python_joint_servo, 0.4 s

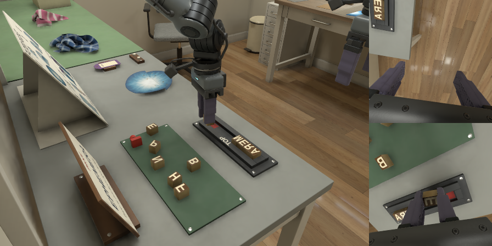R joints 32 62 -89 113 -41 -46 45, 247 -284 881, 10 -2 -100, -96 25 -10, 27. L joints 20 -10 -39 83 19 -106 21, 462 -38 1026, 0 0 -100, 0 100 0, 94. Torso joints 712. Camera 738 -671 1305, -68 44 -58, 55 84 0
right.servo_j([0.554, 1.074, -1.551, 1.976, -0.712, -0.796, 0.783])
right.gripper.move(0.027)
left.servo_j([0.347, -0.169, -0.673, 1.453, 0.336, -1.842, 0.361])
left.gripper.move(0.094)
torso.move(0.712)

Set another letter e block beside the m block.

right.servo_j([0.493, 0.893, -1.357, 1.894, -1.058, -0.918, 1.706])
right.gripper.move(0.000)
left.servo_j([0.349, -0.168, -0.672, 1.454, 0.336, -1.844, 0.360])
torso.move(0.711)
